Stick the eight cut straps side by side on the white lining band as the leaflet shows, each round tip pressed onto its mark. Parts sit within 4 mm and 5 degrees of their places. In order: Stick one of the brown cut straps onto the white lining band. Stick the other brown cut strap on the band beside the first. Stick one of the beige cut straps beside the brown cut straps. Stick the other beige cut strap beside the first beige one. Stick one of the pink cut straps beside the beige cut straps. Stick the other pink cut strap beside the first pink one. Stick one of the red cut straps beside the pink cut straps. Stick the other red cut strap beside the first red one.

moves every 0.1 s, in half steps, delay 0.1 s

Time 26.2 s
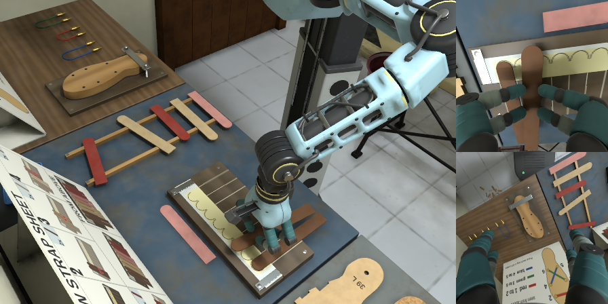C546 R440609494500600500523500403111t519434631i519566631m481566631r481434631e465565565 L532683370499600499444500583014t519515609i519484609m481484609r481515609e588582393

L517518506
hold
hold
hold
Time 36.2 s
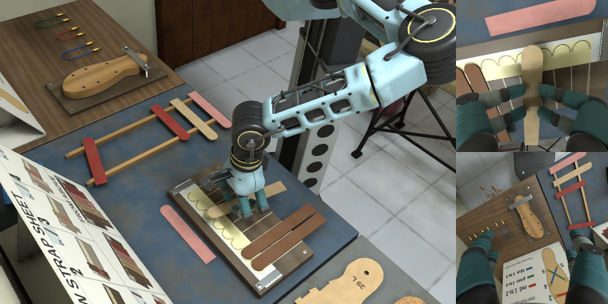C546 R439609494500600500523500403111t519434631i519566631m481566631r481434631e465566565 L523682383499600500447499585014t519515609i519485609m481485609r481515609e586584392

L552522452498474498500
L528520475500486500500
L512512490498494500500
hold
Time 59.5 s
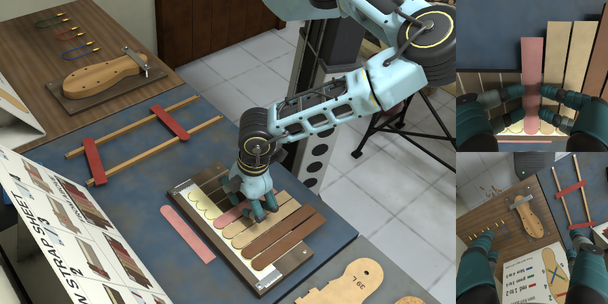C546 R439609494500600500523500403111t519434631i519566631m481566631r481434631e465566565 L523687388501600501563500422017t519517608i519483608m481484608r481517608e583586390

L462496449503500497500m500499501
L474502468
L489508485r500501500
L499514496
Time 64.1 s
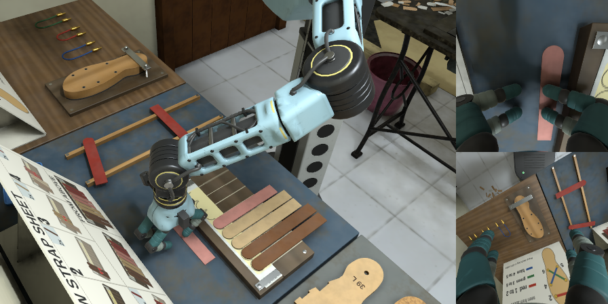C546 R440609494500600500523500403111t519434631i519566631m481566631r481434631e465566565 L485693373500600500577500564025t519521608i519479609m481478609r481521608e551599386

L474502480
hold
L493498494
L498492498
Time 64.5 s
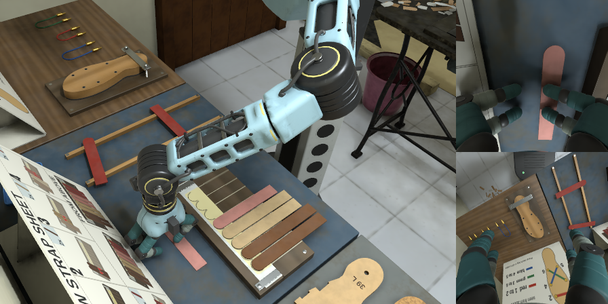C546 R439609494500600500523500403111t519434631i519566631m481566631r481434631e465566565 L481693370500600500577500564026t519521609i519479609m481478609r481522609e546600386

L508486508
L526482522
L534482530t500500499r500499499
hold
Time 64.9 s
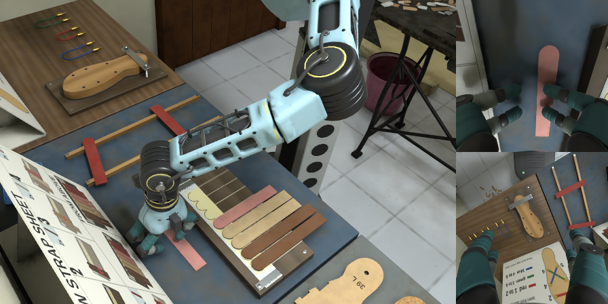C546 R439609493500600500523500403111t519434631i519566631m481566631r481434631e465566565 L483691372500600500577500564026t519522610i519479609m481478609r481522610e549599386

Lt500499499
hold
L502500502
hold
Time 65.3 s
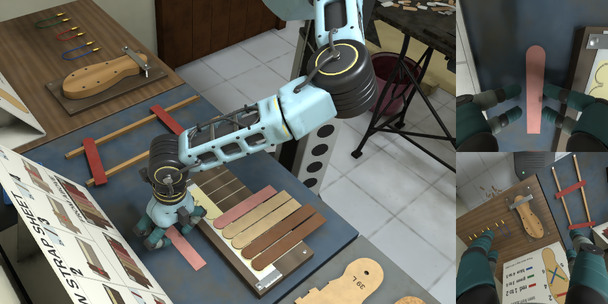C546 R439609494500600500523500403111t519434631i519566631m481566631r481434631e465566565 L485690373499600500577501564025t519521609i519479609m481478609r481521609e552598385

hold
L505504505500498500500
L507512508
L505518507
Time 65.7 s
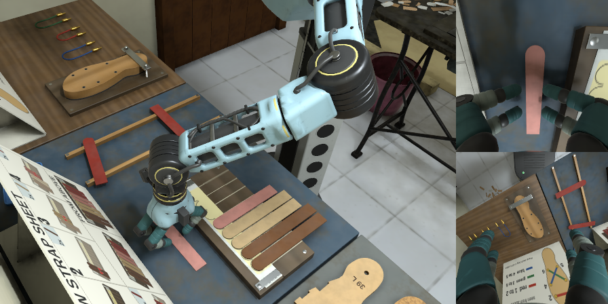C546 R439609494500600500523500403111t519434631i519566631m481566631r481434631e465566565 L486691374500600500576500565025t519521609i519479609m481478609r481521609e552598385

L503518505
hold
hold
hold
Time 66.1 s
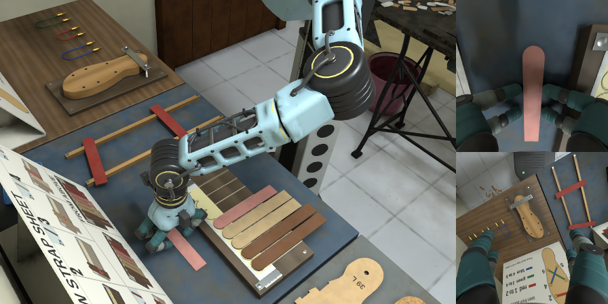C546 R439609494500600500523500403111t519434631i519566631m481566631r481434631e465566565 L486693374500600500576500565025t519521609i519479609m481478609r481521609e551599386

Lt500495500i500505500m500505500r500495501
hold
Lt500495500i500505500m500505500
Lt500495500i500505500m500505500r500495500
Lt500499500i500501500m500501500r500499500
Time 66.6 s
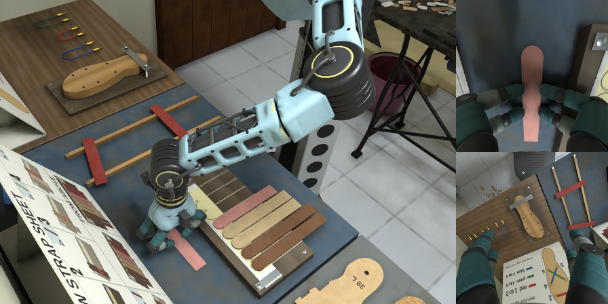C546 R439609494500600500523500403111t519434631i519566631m481566631r481434631e465566565 L486693374500600500576500565016t519516609i519483609m481483609r481517609e551599386

Lt500498499i500503498m500503498r500496498
Lt500497497i500505496m500505497r500496497
L502496502t500496497i500507496m500506497r500495497
L503488503500498500500m500507496r500494497
L509470506500490500500t500495497i500508496r500493496
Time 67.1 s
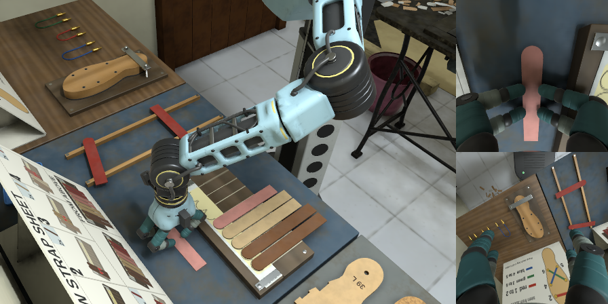C546 R439609494500600500523500403111t519434631i519566631m481566631r481434631e465566565 L486693374500600500576500565014t519515609i519484609m481484609r481515609e551599386

L518452510500476500500i500508495m500508495
L534442522500454500500t500494497i500509495r500492496
L548440531500430500500t500494496i500510494m500509494r500491495
L563450541500408500500
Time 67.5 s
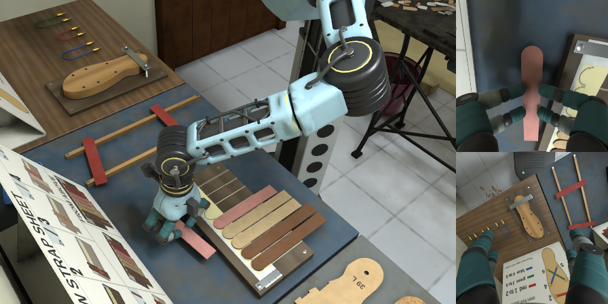C546 R439609494500600500523500403111t519434631i519566631m481566631r481434631e465566565 L491685377499600500559501581014t519515609i519484609m481484609r481515609e559595385

L572462545500396500500t500493496i500511493m500510494r500490494
L577476548502388498500
L579488550502386498500
Re500502498 L579500550502384498500e562484514
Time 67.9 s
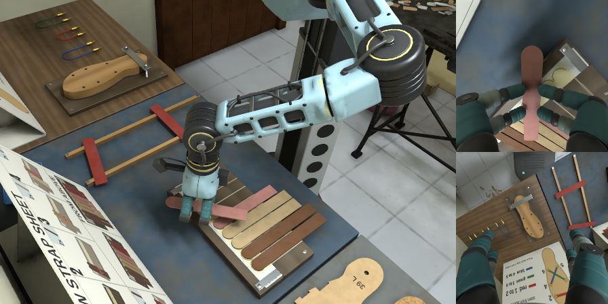C546 R439609494500600500523500403111t519434631i519566631m481566631r481434631e465566565 L501680383499600499509501600014t519515609i519484609m481484609r481515609e569591386

L577512550502388500500
L566522543502404500500
L552530534502424500500
L534530522502452498500
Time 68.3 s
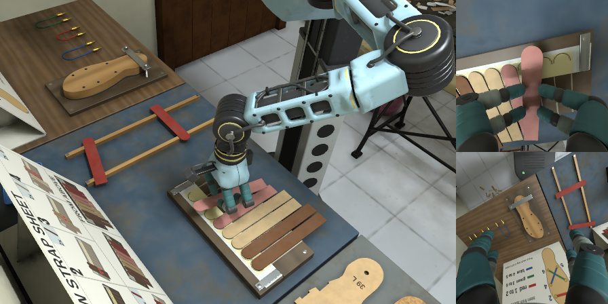C546 R439609494500600500523500403111t519434631i519566631m481566631r481434631e465566565 L513682391499600499450500587014t519515609i519484609m481484609r481515609e579588388

L518524512500474498500
L508514508
L503506505500498500500
L502500502
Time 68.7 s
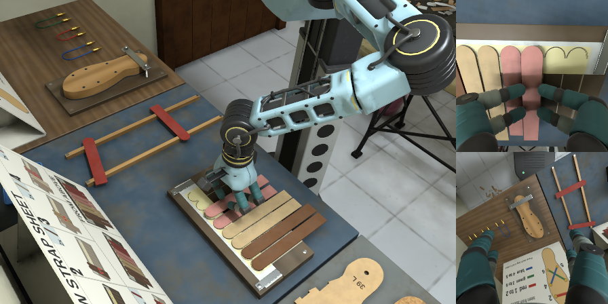C546 R439609493500600500523500403111t519434631i519566631m481566631r481434631e465566565 L516686393500600500436500577014t519515609i519484609m481484609r481515609e580588389

hold
hold
hold
L502506502
L501514504
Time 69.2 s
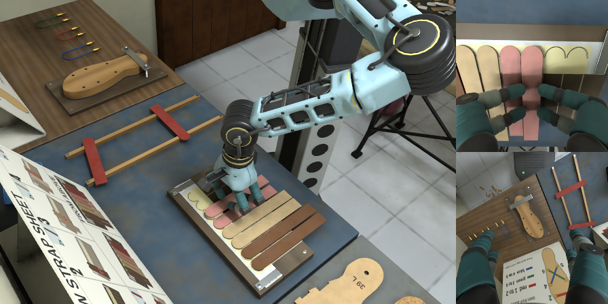C546 R439609494500600500523500403111t519434631i519566631m481566631r481434631e465566565 L516686393500600500437500577014t519515609i519484609m481484609r481515609e580588389

hold
hold
hold
hold
L502500502t500496498i500506497m500505497r500495497
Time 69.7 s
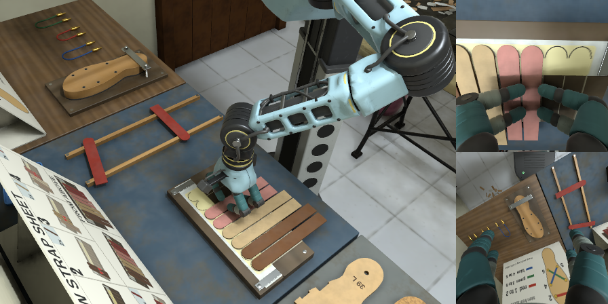C546 R439609494500600500523500403111t519434631i519566631m481566631r481434631e465566565 L516688393500600500437500577014t519515609i519484609m481484609r481515609e578589388

Lt500500499i500499500m500500501r500499500
Lt500502500i500498500m500498500r500502500
Lt500503500i500497500m500497500r500503500
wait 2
L498496498
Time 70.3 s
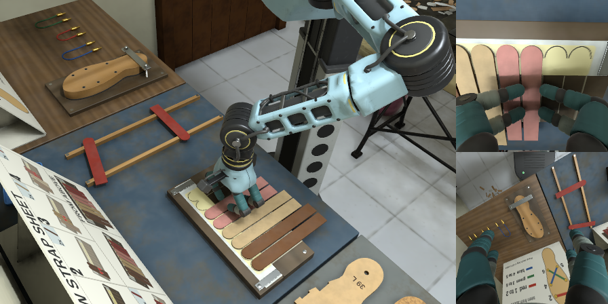C546 R439609494500600500523500403111t519434631i519566631m481566631r481434631e465566565 L516688393500600500437500577018t519518609i519483609m481482609r481517609e578589388

L492488492502500498500i500498501m500498501
L483484476503500497500m500498501
L475486454506500493500i500500501m500500501
L476492450i500501500m500501500
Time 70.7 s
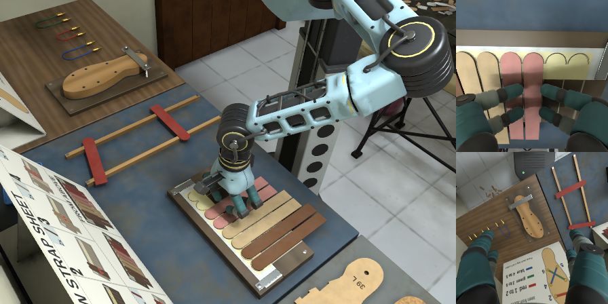C546 R439609493500600500523500403111t519434631i519566631m481566631r481434631e465566565 L514687391501600501437500577020t519518609i519481609m481481609r481518609e578589388

L485502464503500495500
L495510485
L500518498
L502516502
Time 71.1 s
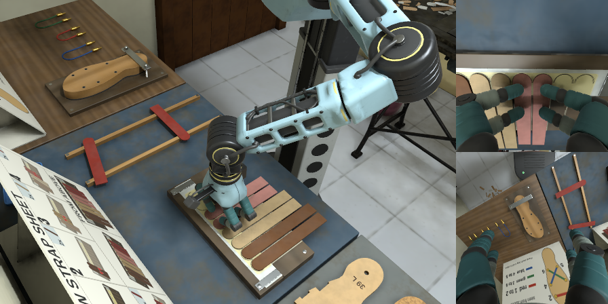C546 R439609493500600500523500403111t519434631i519566631m481566631r481434631e465566565 L512687385504600504437500577019t519518609i519482609m481482609r481518609e574590387

L502514502
hold
hold
L504510501t500502502i500499502
Lr500501500
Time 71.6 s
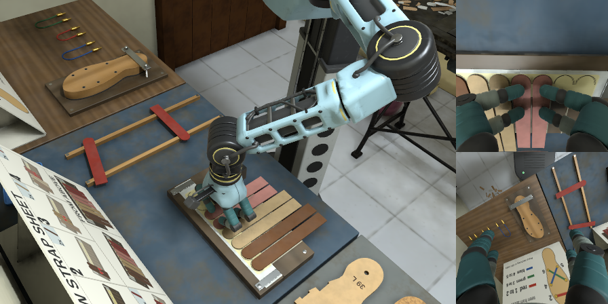C546 R440609494500600500523500403111t519434631i519566631m481566631r481434631e465566565 L512688385503600503437500577017t519517608i519483607m481482609r481517609e573591387

L504508501t500506503i500495503m500497500r500504500
L504496501i500494503m500496500r500505500
L502482502502502498500t500507503i500493503m500495500
L490472508502508500500t500507503i500493503m500498500
L476466517500520500500t500503501i500497501r500500501
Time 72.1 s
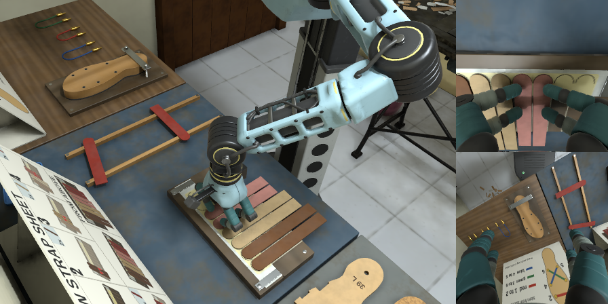C546 R439610493500600500523500403111t519434631i519566631m481566631r481434631e465566565 L512687385504600503437500578028t519522610i519478610m481478609r481522609e574590387

L448466531500540502500t500498499i500501499m500501500r500499500
L418470547500560502500
L384476560501582504500
L361482572501598504500i500502499
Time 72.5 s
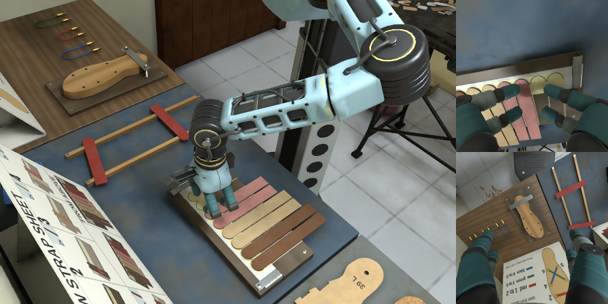C546 R439609494500600500523500403111t519434631i519566631m481566631r481434631e465566565 L499681391504600502464499593027t519522609i519478609m481479609r481521609e566593385

L349486579501608504500e360534502
L344490582501612506500i500501500e347526515
L344494584501614506500e348524530
L344500582499614506500e348526546
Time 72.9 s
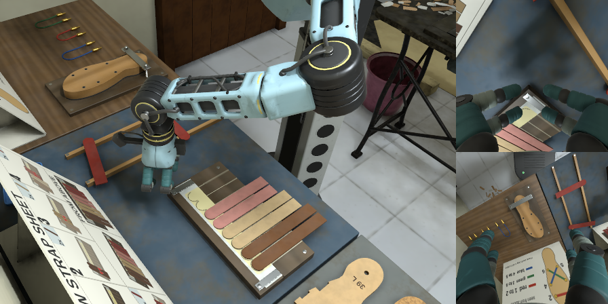C546 R439609493500600500523500403111t519434631i519566631m481566631r481434631e465566565 L476680402503600502520498598026t519522609i519479609m481479609r481521609e548597386

L346508583499614506500e351528563
L349514581499610506500e357526579
L370518569499594506500
L398520555499574506500
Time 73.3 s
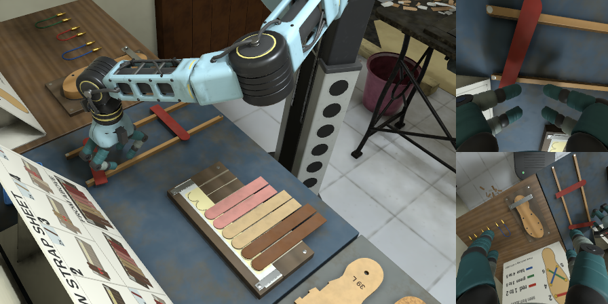C546 R439609494500600500523500403111t519434631i519566631m481566631r481434631e465566565 L450682415502600501576498566026t519521609i519479609m481479609r481521609e522601395

L434522537499550504500
L464522523499530504500
L486516509
hold
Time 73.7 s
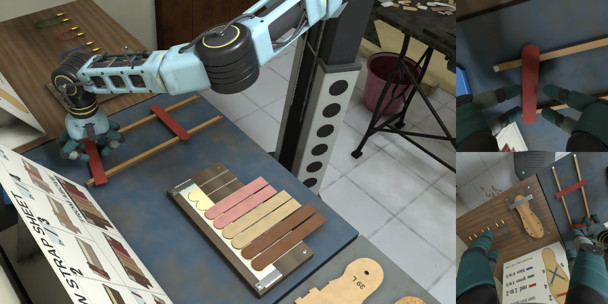C546 R439609494500600500523500403111t519434631i519566631m481566631r481434631e465566565 L439685421501600500591499541026t519521609i519479609m481479609r481521609e510605405

hold
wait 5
L504498501
hold
hold
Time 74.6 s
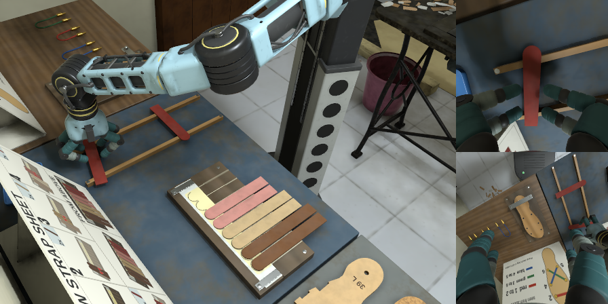C546 R439609494500600500523500403111t519434631i519566631m481566631r481434631e465566565 L438686421500600500592500540026t519521609i519479609m481479609r481521609e509605406

hold
L502510502
L500520502
L500526502
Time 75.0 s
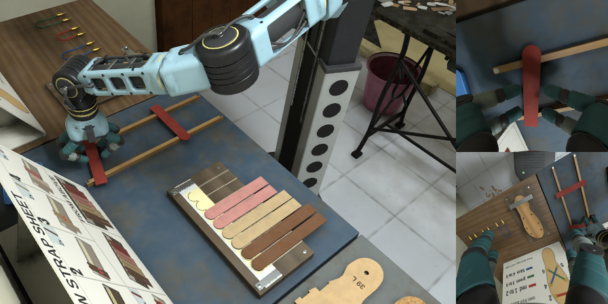C546 R439609494500600500523500403111t519434631i519566631m481566631r481434631e465566565 L438687421500600500592500540026t519521609i519479609m481479609r481521609e509606406

L502522500
L502514502
hold
hold
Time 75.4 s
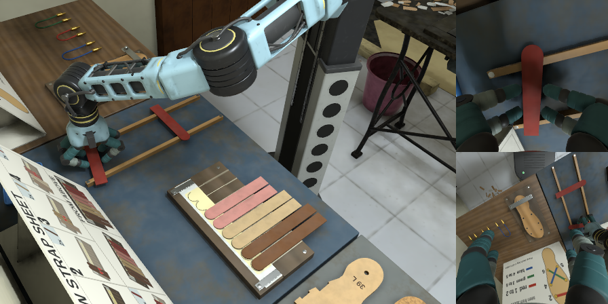C546 R439609494500600500523500403111t519434631i519566631m481566631r481434631e465566565 L438691421500600500592500540026t519521609i519479609m481479609r481521609e509608407

hold
Lt500495500i500505500m500505500r500495500
hold
Lt500495500i500505500r500495500
Lt500499500m500505500r500495500
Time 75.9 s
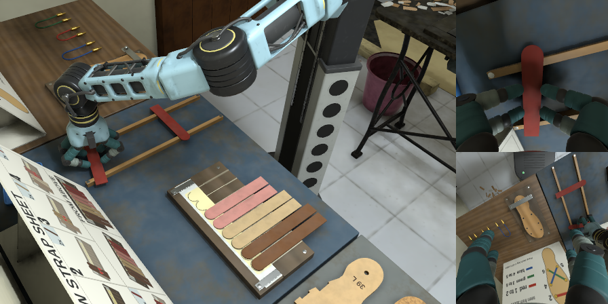C546 R439609494500600500523500403111t519434631i519566631m481566631r481434631e465566565 L438691421500600500592500540019t519518609i519482609m481482609r481518609e509608408

Lt500498499i500502499m500502499r500498499
L502500500498498500500t500497498i500504498m500503498r500497498
hold
L504496501t500497498i500505497m500505497r500495497
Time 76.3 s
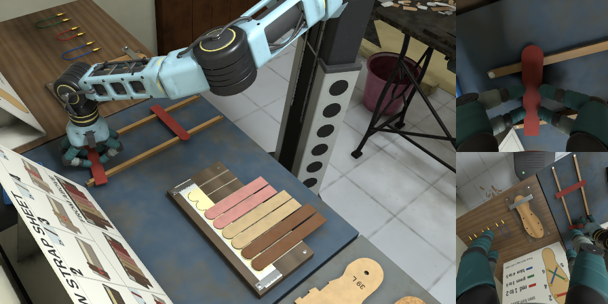C546 R439609494500600500523500403111t519434631i519566631m481566631r481434631e465566565 L438690421500600500591500541015t519516608i519484609m481484608r481516608e508608408

L506488499500498500500t500496498
L515478497500492500500i500506497m500506497r500494497
L524470495500484500500i500507496m500507496r500494496
L541466491500472500500
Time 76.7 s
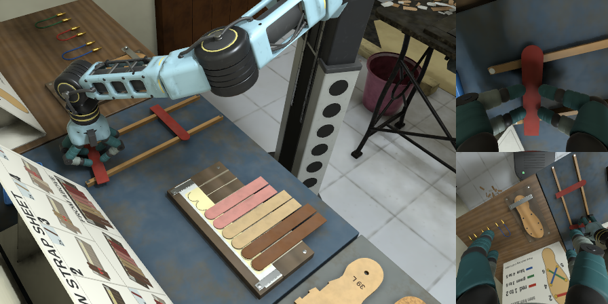C546 R439609494500600500523500403111t519434631i519566631m481566631r481434631e465566565 L439689421500600500590500543015t519515608i519484609m481484609r481515608e509607406

L556466486500462500500t500495497i500508495m500508495r500492495
L572470481500452500500
L581472477502444500500t500494496i500510494m500509494r500491494e565478449
L592476473502436500500e575478449
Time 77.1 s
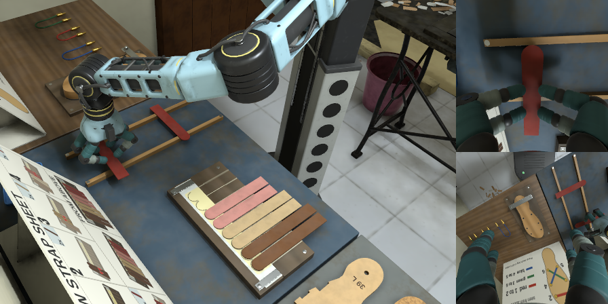C546 R439609494500600500523500403111t519434631i519566631m481566631r481434631e465566565 L448683418499600499578501562015t519515608i519484609m481484609r481515608e517604399

L601480471502428498500e585478451
L609486469500422498500e594482455
L618488465500416498500e601482461
L625492464500412498500e608478467
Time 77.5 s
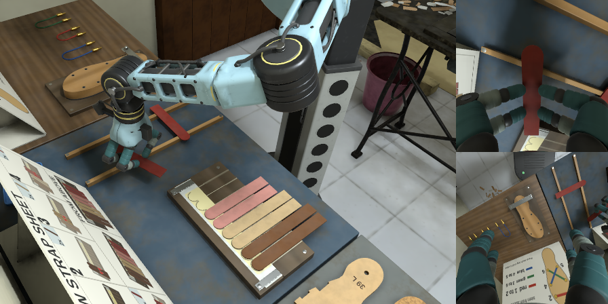C546 R439609494500600500523500403111t519434631i519566631m481566631r481434631e465566565 L465680413499600499546501589014t519515608i519484609m481484609r481515608e532600390

L627496463502410498500
L629500463502408498500
L631504462502408498500
L636512461500406498500
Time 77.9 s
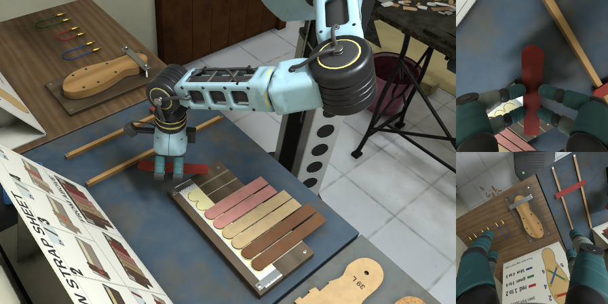C546 R439609494500600500523500403111t519434631i519566631m481566631r481434631e465566565 L489680406498600500489500599014t519515608i519484609m481484609r481515608e557595385

L633518462501406496500
L614524468500420498500
L587526476500438498500
L554524485500462498500
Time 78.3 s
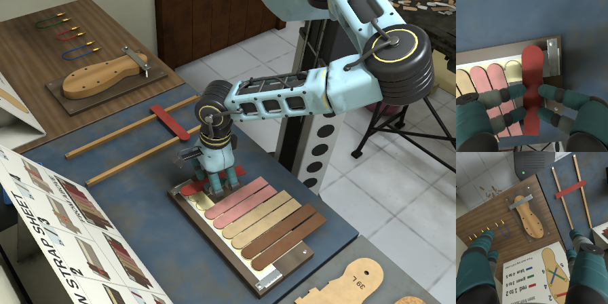C546 R440609494500600500523500403111t519434631i519566631m481566631r481434631e465566565 L507683400499600500447500585014t519515608i519485609m481484609r481515608e571591386

L530520492500478498500
hold
hold
hold
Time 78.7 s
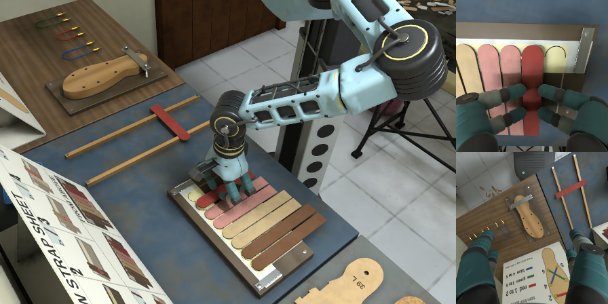C546 R439609494500600500523500403111t519434631i519566631m481566631r481434631e465566565 L512686399500600500436500577014t519515608i519485609m481484609r481515608e576590387

hold
L502506502500502500500
L502514502
hold
L502506502
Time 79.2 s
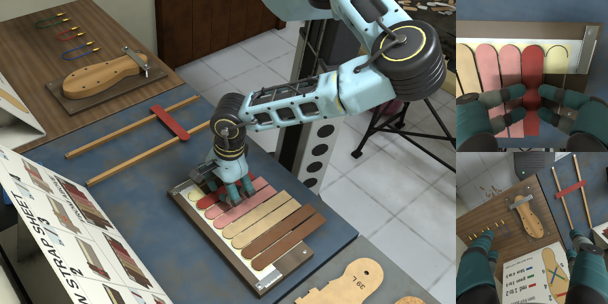C546 R439609494500600500523500403111t519434631i519566631m481566631r481434631e465566565 L512688399500600500437500577014t519515608i519485609m481484609r481515608e575590387

hold
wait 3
L499500504
hold
hold
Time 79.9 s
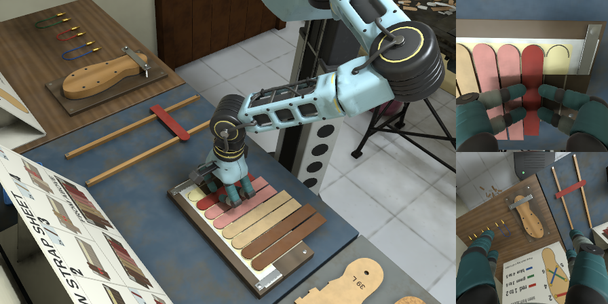C546 R439609494500600500523500403111t519434631i519566631m481566631r481434631e465566565 L512688399500600500437500578014t519515608i519485609m481484609r481515608e574590387

hold
Lt500495497i500507495m500507495r500493496
Lt500498500i500503499m500502499r500498499
Lt500501500i500499500m500499500r500501500
Lt500502500i500498500m500498500r500502500
hold
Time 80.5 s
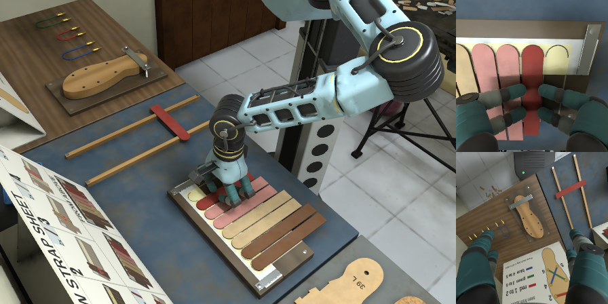C546 R439609494500600500523500403111t519434631i519566631m481566631r481434631e465566565 L512688399500600500437500578014t519516609i519485609m481484608r481516609e574590387

hold
L500498502
L493490496
L485484486502500498500
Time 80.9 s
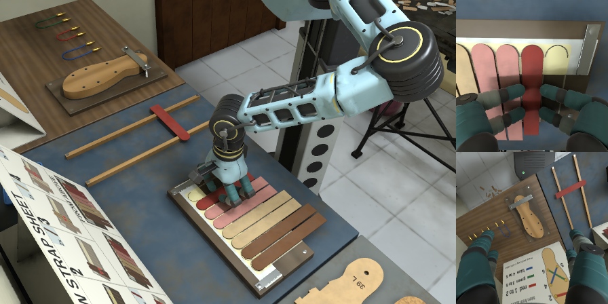C546 R439609494500600500523500403111t519434631i519566631m481566631r481434631e465566565 L511688399500600500437500578018t519517609i519483608m481483608r481517608e574590387

L477484464505500495500i500499500
L477490448506500493500
L482498453
L492506474m500499501
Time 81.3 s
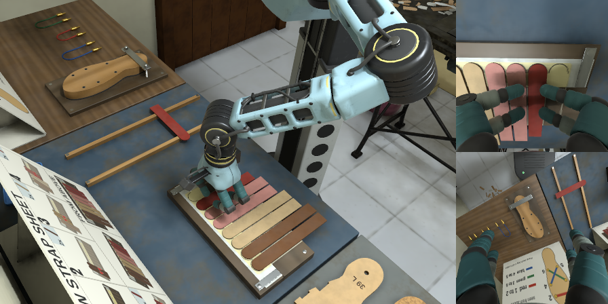C546 R439609494500600500523500403111t519434631i519566631m481566631r481434631e465566565 L508686393503600503437500578018t519517609i519483609m481483608r481517608e572591387

L498514491500500498500r500501501
L502518500
L502514502
Lt500501501i500499501
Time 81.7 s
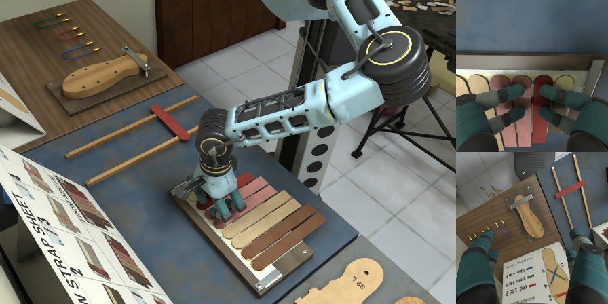C546 R440609494500600500523500403111t519434631i519566631m481566631r481434631e465566565 L507688390504600503437500578017t519517608i519483607m481482609r481518609e570592386

Li500499502
Lt500502502
Lt500502503i500499503
Li500498503
L503502503t500506503i500494503m500496500r500504500
L503488503t500507503i500494503r500505500
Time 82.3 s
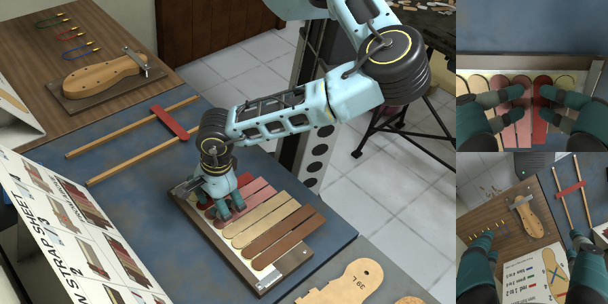C546 R439609494500600500523500403111t519434631i519566631m481566631r481434631e465566565 L507688390503600503437500578017t518517608i519483608m481482609r481518609e570592386

L501476506500504498500t500508503i500493503r500504500
L496468518500510500500t500506502i500494503m500499500r500501500
L485466538500524502500t500500499i500499500
L475468564500540502500t500497499i500502499
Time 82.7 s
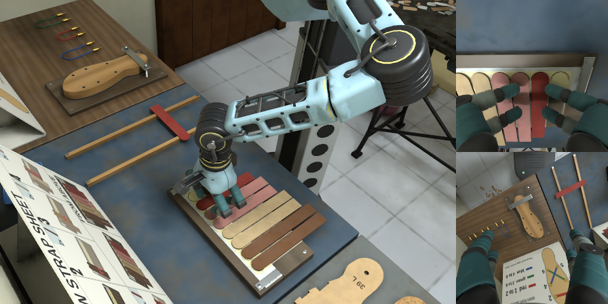C546 R439609493500600500523500403111t519434631i519566631m481566631r481434631e465566565 L507685392504600503440500580032t518525611i519476611m481479609r481522609e571591386

L461474592502560502500
L450480616502578502500t500498499
L442486633501588504500
L438490640501594504500e400528496
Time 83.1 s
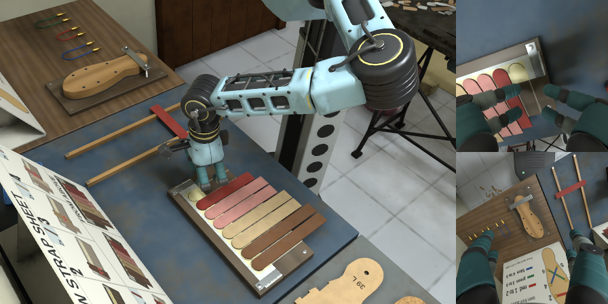C546 R439609494500600500523500403111t519434631i519566631m481566631r481434631e465566565 L500681407503600502472499596026t518521609i519478610m481479609r481521609e566593385

L438494642501596504500e382530507
L440498642501596504500e373532517
L440504642501596504500e366532530
L439510644501596504500
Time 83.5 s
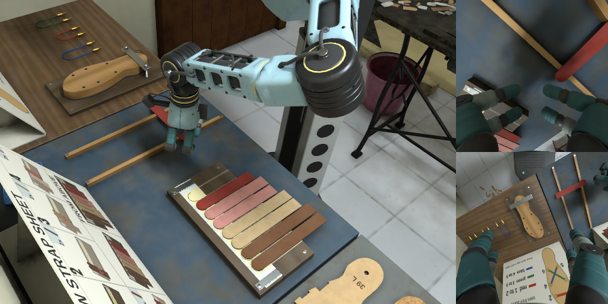C546 R439609494500600500523500403111t519434631i519566631m481566631r481434631e465566565 L489680430502600501527499596026t518521609i519478610m481479609r481521609e547598386

L442516633499588504500
L452520614499574504500
L465524584499556504500
L480524553502536502500
